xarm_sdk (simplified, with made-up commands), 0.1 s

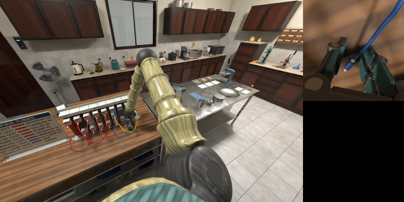R 644 -480 20, 0 0 -100, 92 39 0, 36. Base. Head -54 36. Camera 102 -71 844, 48 -65 -59, -81 -59 0
arm.set_servo_cartesian([644.4, -479.7, 20.0, 180.0, 0.1, 113.1])
arm.set_gripper_position(277)
base.move(0.0, 0.0, 0.0)
head.move(-53.6, 36.4)

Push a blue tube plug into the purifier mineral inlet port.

arm.set_servo_cartesian([645.4, -479.7, 20.4, 180.0, 0.1, 113.1])
arm.set_gripper_position(3)
base.move(0.1, 0.0, 0.0)
